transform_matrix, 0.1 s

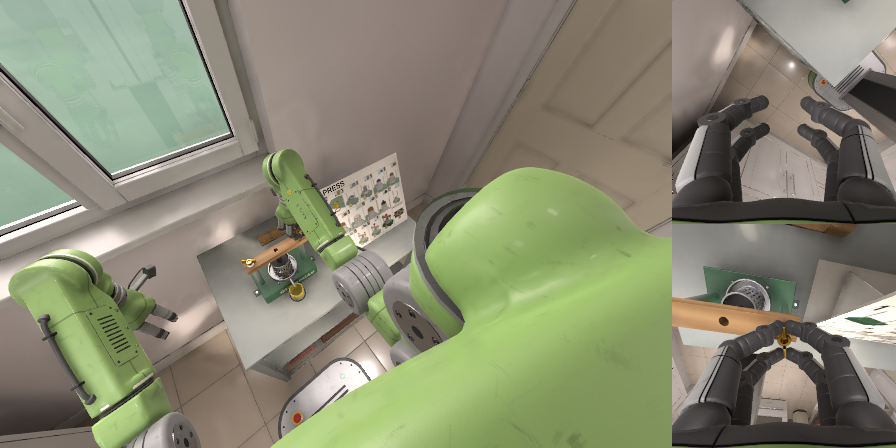R 506 -213 226, 0 0 -100, 15 -99 0, 0, tips 18 -6 146, 18 7 146, -18 7 146, -18 -6 146. L 469 199 247, 0 0 -100, -82 -58 0, 35, tips 18 26 147, 18 -25 146, -18 -25 147, -18 25 147. Base. Camera 91 -45 847, 47 -36 -81, -61 -79 0
right matrix: 0.989 0.148 0.002 0.506 0.148 -0.989 0.004 -0.213 0.003 -0.004 -1.000 0.226; gripper: 0.000; thumb: 0.018 -0.006 0.146; index: 0.018 0.007 0.146; middle: -0.018 0.007 0.146; ring: -0.018 -0.006 0.146
left matrix: 0.575 -0.818 -0.004 0.469 -0.818 -0.575 -0.001 0.199 -0.001 0.004 -1.000 0.247; gripper: 0.035; thumb: 0.018 0.026 0.147; index: 0.018 -0.025 0.146; middle: -0.018 -0.025 0.147; ring: -0.018 0.025 0.147
base: 0.000 0.000 0.000

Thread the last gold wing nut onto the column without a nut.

right matrix: 0.989 0.148 0.002 0.506 0.148 -0.989 0.004 -0.213 0.003 -0.003 -1.000 0.221; thumb: 0.018 0.015 0.134; index: 0.018 -0.023 0.127; middle: -0.018 -0.023 0.127; ring: -0.018 0.023 0.127
left matrix: 0.575 -0.818 -0.003 0.469 -0.818 -0.575 -0.001 0.199 -0.001 0.003 -1.000 0.247; thumb: 0.018 0.025 0.146; index: 0.018 -0.026 0.146; ring: -0.018 0.026 0.147
